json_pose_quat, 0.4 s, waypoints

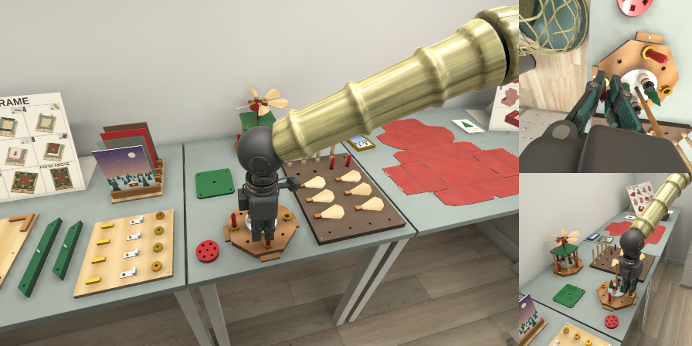R 487 69 84, 0 -1 -100, 96 26 0, 11. Camera 134 15 575, 74 13 -66, 17 -99 0
{"arm": {"position": [0.487, 0.069, 0.084], "rotation": [0.005, 0.607, 0.795, -0.005], "gripper": 0.011}}

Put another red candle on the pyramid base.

{"arm": {"position": [0.486, 0.068, 0.075], "rotation": [0.005, 0.607, 0.794, -0.004], "gripper": 0.009}}
